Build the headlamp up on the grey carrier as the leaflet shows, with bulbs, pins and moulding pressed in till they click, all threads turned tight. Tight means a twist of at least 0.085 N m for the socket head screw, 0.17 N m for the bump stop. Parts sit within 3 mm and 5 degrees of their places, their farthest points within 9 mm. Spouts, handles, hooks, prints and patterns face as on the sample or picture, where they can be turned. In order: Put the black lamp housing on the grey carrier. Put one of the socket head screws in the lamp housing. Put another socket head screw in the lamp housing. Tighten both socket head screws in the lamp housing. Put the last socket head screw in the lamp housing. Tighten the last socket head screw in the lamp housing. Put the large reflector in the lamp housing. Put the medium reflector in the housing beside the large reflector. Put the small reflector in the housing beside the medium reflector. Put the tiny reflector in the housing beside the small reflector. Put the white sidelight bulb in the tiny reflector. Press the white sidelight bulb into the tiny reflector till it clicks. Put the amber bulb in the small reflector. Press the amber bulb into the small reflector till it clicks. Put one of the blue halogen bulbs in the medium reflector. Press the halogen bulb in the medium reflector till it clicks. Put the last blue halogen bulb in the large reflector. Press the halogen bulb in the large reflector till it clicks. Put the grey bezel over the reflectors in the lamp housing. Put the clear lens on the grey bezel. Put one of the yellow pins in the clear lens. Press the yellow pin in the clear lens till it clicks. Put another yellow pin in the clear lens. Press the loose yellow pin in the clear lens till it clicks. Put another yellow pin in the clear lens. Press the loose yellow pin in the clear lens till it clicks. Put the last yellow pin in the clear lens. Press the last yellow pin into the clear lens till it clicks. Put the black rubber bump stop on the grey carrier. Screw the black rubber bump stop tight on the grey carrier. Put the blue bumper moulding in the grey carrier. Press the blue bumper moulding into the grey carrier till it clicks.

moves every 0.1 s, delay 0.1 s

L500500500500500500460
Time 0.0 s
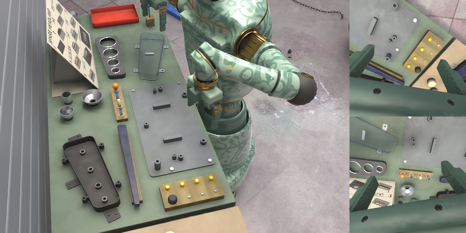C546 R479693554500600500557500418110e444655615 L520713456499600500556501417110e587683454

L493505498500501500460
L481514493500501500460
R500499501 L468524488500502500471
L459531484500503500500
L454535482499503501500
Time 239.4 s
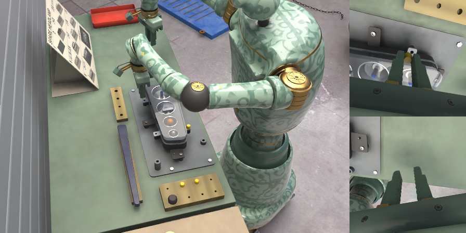C546 R474733580500600500440500580022e503694644 L468749518500600500475500597015e514700463

hold
L501500500
hold
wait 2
L501506499499499500500
L501512499
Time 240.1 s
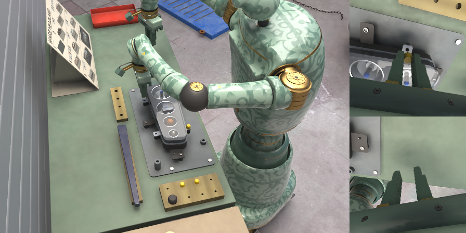C546 R474733580500600500440500580022e503694644 L468750519500600501475499597015e514700463

L501513500
L501509500500500501500
L501508500
L501507500
L500505499
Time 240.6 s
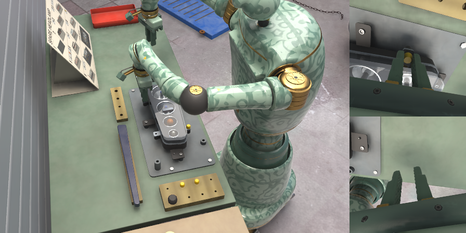C546 R474733580500600500440500580022e503694644 L469756519500600500474500597015e514704463

hold
hold
L500499500500500500510
L500499500500500500508
hold
hold
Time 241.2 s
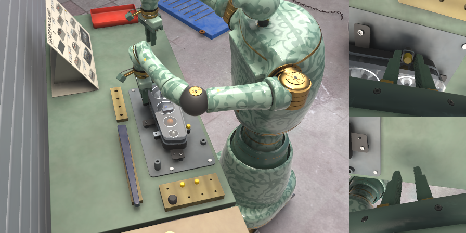C546 R474733580500600500440500580022e503694644 L469757519500600500474500597023e514705463

hold
L500496500
L500493500
L501492500
L501493500
hold
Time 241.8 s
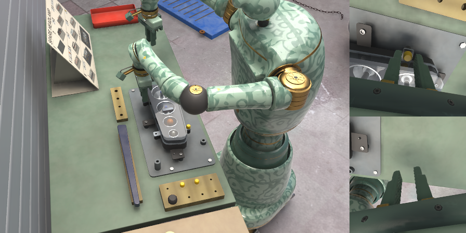C546 R474733580500600500440500580022e503694644 L469754519500600500474500597023e514703463

hold
hold
hold
L501499500500500500478
hold
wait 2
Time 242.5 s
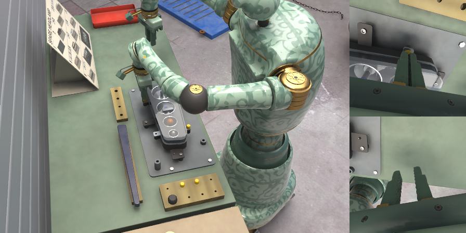C546 R474733580500600500440500580022e503694644 L469753519500600500474500597000e514703463

L500500500
L500502500
L501503500
L501502500
hold
hold
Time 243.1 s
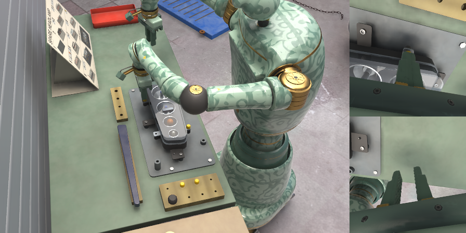C546 R474733580500600500440500580022e503694644 L468754519500600500474500597000e514703463

L501505500
L501509500
L501513500
L501516500
hold
L501514500
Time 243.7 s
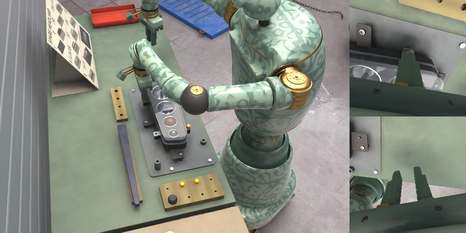C546 R474733580500600500440500580022e503694644 L468755519499600500474499597000e514704463

L501508500
L501502500
L501501500
hold
hold
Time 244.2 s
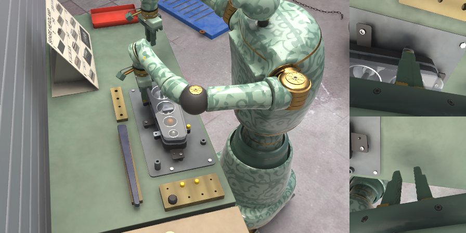C546 R474733580500600500440500580022e503694644 L468754519500600500474500597000e514704463

hold
L501486498500501500530
L501472493
L504465476e506475478
L508469457500501500500
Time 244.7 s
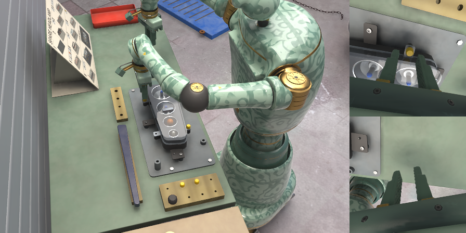C546 R474733580500600500440500580022e503694644 L469745515499600500475500597030e515698459

L511481443
L512493436500501499500
L513499434499501499500
L515500434499502499500
L520500435
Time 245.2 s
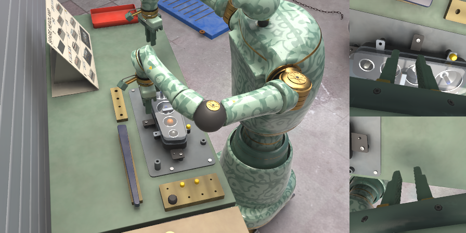C546 R474733580500600500440500580022e503694644 L476741484499600500477500597030e526696433

L526500437500501499500
L534501442500501499500
L540501446
L544500448499501500500
L546500449499502500500
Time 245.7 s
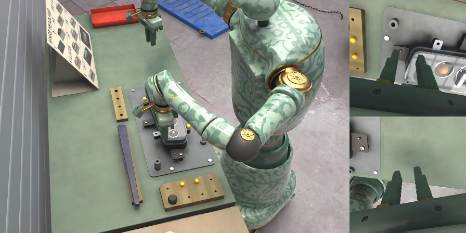C546 R474733580500600500440500580022e503694644 L494741455499600500479500598030e549698410

L546501451500502499500
L545506453
L540521458500501499500
L532536467
L519540480499501499500
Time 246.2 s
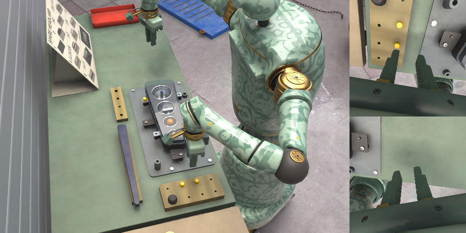C546 R474733580500600500440500580022e503694644 L515749433499600500481499598030e578704398

L508533492
L502518499500501500500
L501506500
hold
hold
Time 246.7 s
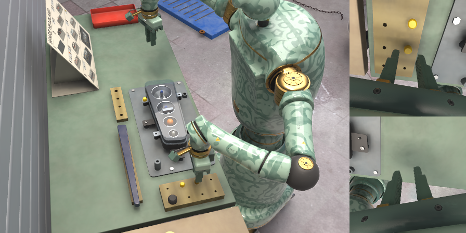C546 R474733580500600500440500580022e503694644 L517758431499600500482500598030e581707398

L500511501500500499500
L501522501
L501523501
L501516500
L501508500
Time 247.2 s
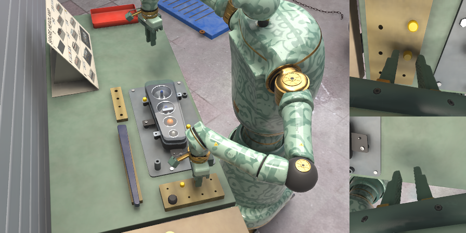C546 R474733580500600500440500580022e503694644 L517766431500600500482500598030e581710398

hold
hold
hold
L500499500500500500470
hold
hold
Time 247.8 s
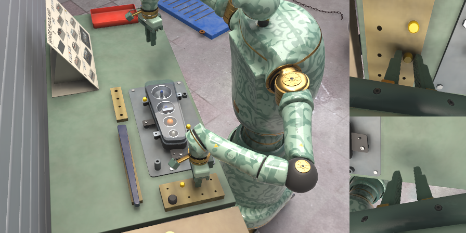C546 R474733580500600500440500580022e503694644 L517767431500600500482500598015e581710398

hold
L500495500
L500486500
L500476500
L501469501
L501461506
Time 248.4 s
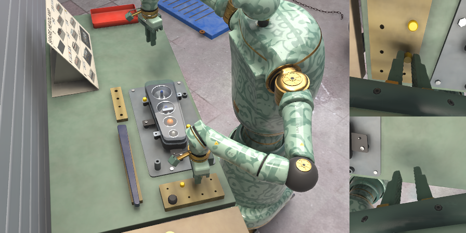C546 R474733580500600500440500580022e503694644 L517760431500600500482500598015e581708398

L501452516e488481502
L501456532e479480504
L502471549e468482508
L503486561
L503495565
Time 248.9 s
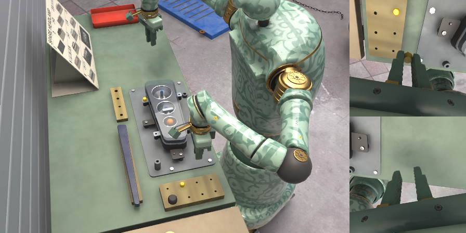C546 R474733580500600500440500580022e503694644 L517742443500600500482500598015e573700400

L503499566
L503500568
L503500568
L503500568501501500500
L501500567
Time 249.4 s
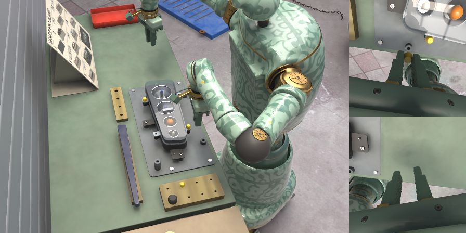C546 R474733580500600500440500580022e503694644 L518740480500600499482501598015e541691417

L499500567
L492500566
L483500563
L475504560
L470511555
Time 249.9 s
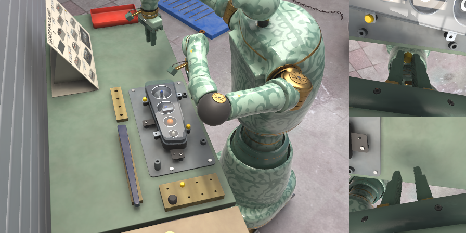C546 R474733580500600500440500580022e503694644 L513740513501600498483502599015e521687446

L473519543
L483525525
L492523511
hold
hold
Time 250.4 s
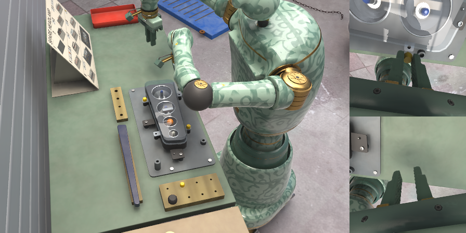C546 R474733580500600500440500580022e503694644 L503749528501600499483501599015e515694458

hold
hold
L500507500
L500513500
L501513500
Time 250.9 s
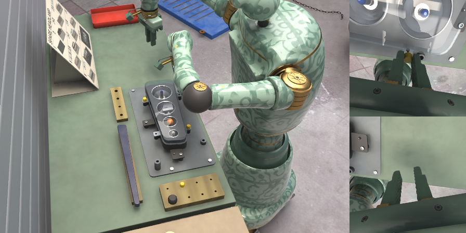C546 R474733580500600500440500580022e503694644 L503753528501600500483501599015e515697458

L501510500
L500508500
L500507500
L500504500
hold
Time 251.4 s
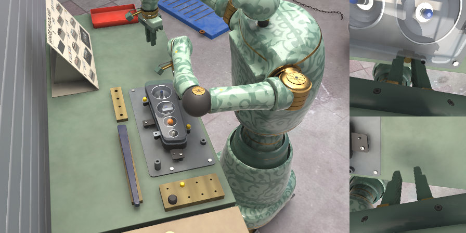C546 R474733580500600500440500580022e503694644 L503757528501600500483501599015e515700458

hold
L500501501500500500510
L500501501500500500508
L501500500
hold
L501497500
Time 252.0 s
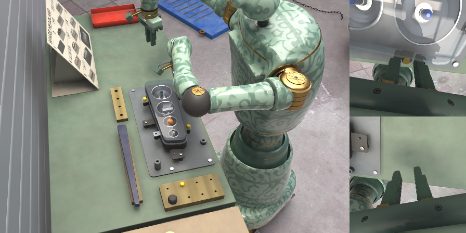C546 R474733580500600500440500580022e503694644 L503757528501600499483501599023e515701458

L500494500
L500491500
L500491500
L501493500
hold
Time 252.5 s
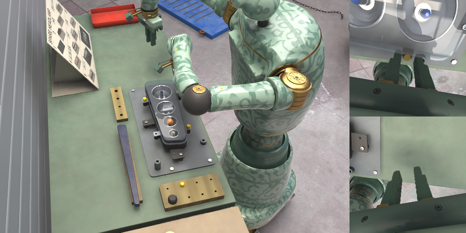C546 R474733580500600500440500580022e503694644 L503754528501600500483501599023e515698458

hold
hold
L500500500500500500478
hold
hold
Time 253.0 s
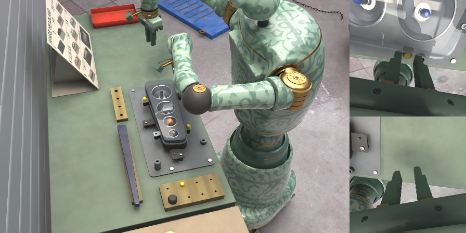C546 R474733580500600500440500580022e503694644 L503754528501600500483501599000e515698458

hold
L501500500
L501503500
hold
L500502500
hold
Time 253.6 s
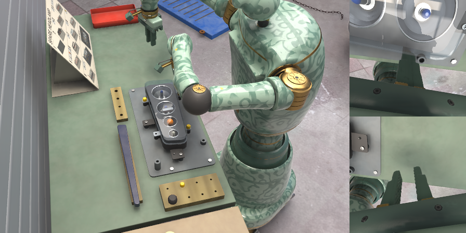C546 R474733580500600500440500580022e503694644 L503754528501600500483501599000e515698458

hold
L501505500
L501509500
L501513500
L501516500
hold
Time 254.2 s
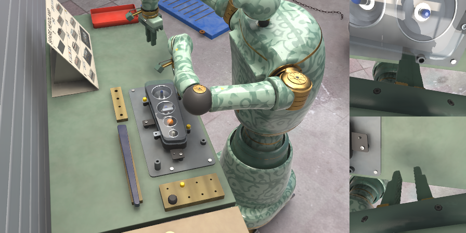C546 R474733580500600500440500580022e503694644 L503755528500600500483500599000e515699458

hold
L501508500
L500503500
R499499500 L500501500
hold
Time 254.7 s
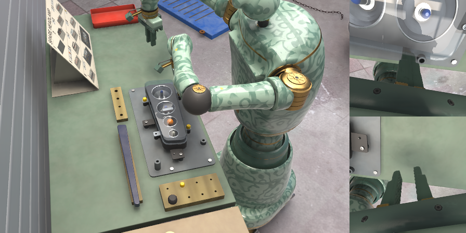C546 R474733580500600500440500580022e503694644 L503755528501600499483501599000e515698458

hold
hold
L501487498500500500530
L502473494
L506465477
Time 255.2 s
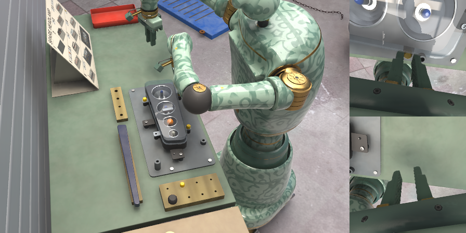C546 R474733580500600500440500580022e503694644 L503749527501600499483501599030e516694457

L511469459
L514481445e522492446
L516493438e527503442
L517499435
L516500435
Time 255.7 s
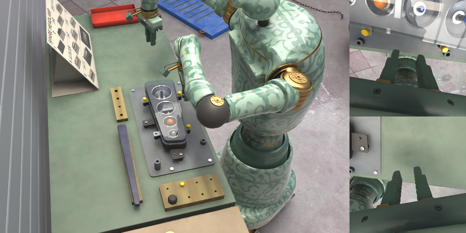C546 R474733580500600500440500580022e503694644 L510741500500600500483500599030e528691431

L512500434
L506501434
L499501433
L493501434
L489500435
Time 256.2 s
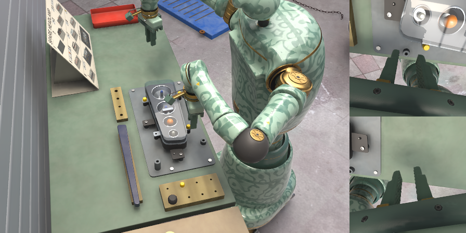C546 R474733580500600500440500580022e503694644 L512741467500600501483500599030e553696408

L487501434
L486502435
L486507436
L488521445
L491536456
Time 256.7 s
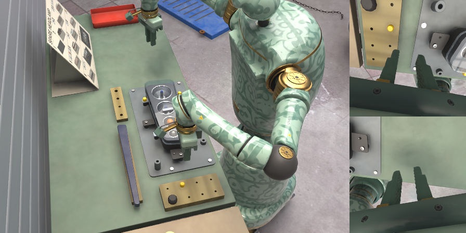C546 R474733580500600500440500580022e503694644 L506744435501600501483499599030e568703401

L495540474
L498534489
L500520497500500501500
hold
hold
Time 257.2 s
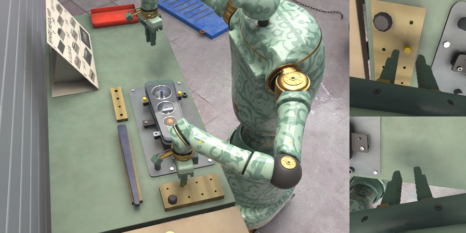C546 R474733580500600500440500580022e503694644 L505758428500600501483499599030e571709400

hold
L500511500
L500522500499500500500
L500523500
L500516500
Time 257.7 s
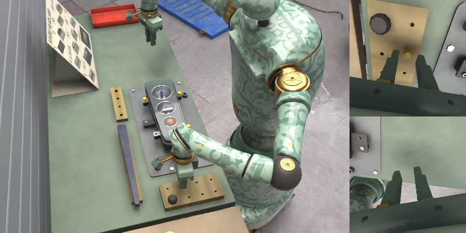C546 R474733580500600500440500580022e503694644 L505765428500600500483500599030e571712400

L501507500
hold
hold
hold
L500500500500500500470
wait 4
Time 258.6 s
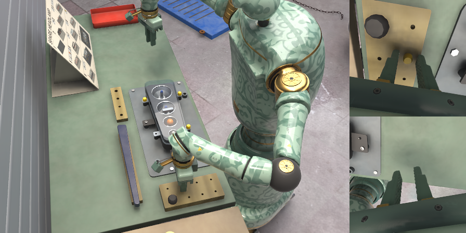C546 R474733580500600500440500580022e503694644 L505767428500600500483500599030e571713400

hold
hold
hold
L501494500
L500486500
L500479500
